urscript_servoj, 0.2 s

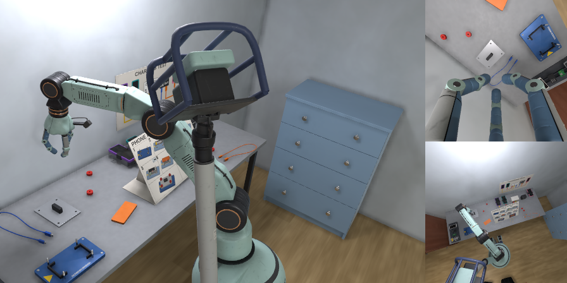R joints -22 29 52 -5 87 -83, 551 209 338, 8 0 -100, -26 96 -2, 24, tips 0 -20 147, 17 10 147, -17 10 147. Torso joints 229. Base. Camera -415 843 1072, 43 -74 -51, -83 -55 11
servoj([-0.3914, 0.4976, 0.9008, -0.0911, 1.5133, -1.4503])
rq_move(213)
set_thumb([0.000, -0.020, 0.147])
set_index([0.017, 0.010, 0.147])
set_middle([-0.017, 0.010, 0.147])
set_torso([0.229])
set_base([0.000, 0.000, 0.0000])

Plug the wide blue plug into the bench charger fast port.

servoj([-0.3891, 0.4957, 0.9030, -0.0896, 1.5123, -1.4525])
rq_move(212)
set_base([0.000, 0.024, 0.0000])
